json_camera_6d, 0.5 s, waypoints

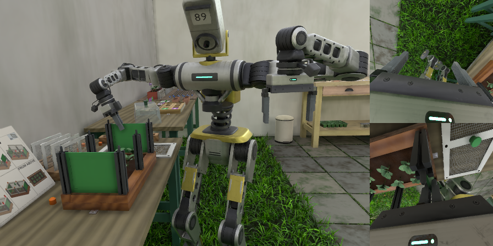R -290 19 1180, 46 87 17, 11 -24 97, 4. L 285 -15 714, 5 97 23, -100 5 -1, 110. Base. Camera 457, -5 -97 -23
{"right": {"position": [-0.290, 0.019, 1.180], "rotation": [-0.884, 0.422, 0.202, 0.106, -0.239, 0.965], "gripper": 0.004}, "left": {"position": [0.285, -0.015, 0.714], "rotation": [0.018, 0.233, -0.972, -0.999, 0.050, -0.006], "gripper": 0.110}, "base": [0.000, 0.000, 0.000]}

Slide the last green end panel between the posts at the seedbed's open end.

{"right": {"position": [-0.290, 0.020, 1.180], "rotation": [-0.884, 0.423, 0.202, 0.105, -0.241, 0.965], "gripper": 0.026}, "left": {"position": [0.285, -0.015, 0.714], "rotation": [0.018, 0.233, -0.972, -0.999, 0.051, -0.006], "gripper": 0.110}, "base": [0.000, 0.000, 0.000]}
